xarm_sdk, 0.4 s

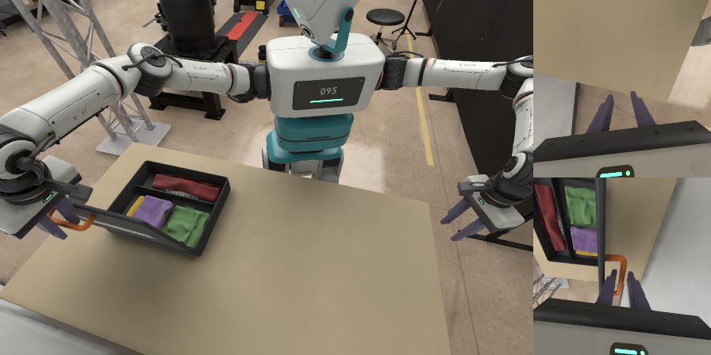R 480 -641 327, -9 -33 -94, 93 -37 4, 25. L 505 303 152, 0 0 -100, -100 -1 0, 40. Base. Camera 746 -230 780, -61 4 -79, 10 99 -2
right.set_servo_cartesian([480.2, -641.3, 327.2, 177.7, 19.9, 67.5])
right.set_gripper_position(164)
left.set_servo_cartesian([505.2, 302.9, 152.3, -179.9, 0.2, -89.5])
left.set_gripper_position(267)
base.move(0.0, 0.0, 0.0)

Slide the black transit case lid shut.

right.set_servo_cartesian([480.2, -641.2, 327.4, 177.7, 19.9, 67.5])
right.set_gripper_position(144)
left.set_servo_cartesian([505.2, 302.9, 152.2, -179.9, 0.2, -89.5])
